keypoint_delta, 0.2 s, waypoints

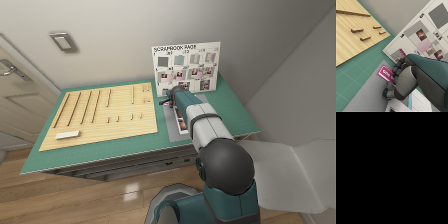R 12 579 481, 0 100 3, -18 -3 98, 16, tips 17 25 106, 18 71 108, 4 40 103. Base. Head 77 55. Camera 576, 0 82 57, 100 0 0

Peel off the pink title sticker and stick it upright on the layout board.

R500504501502500494500501504t500500500i499497499m500514512 B500500500
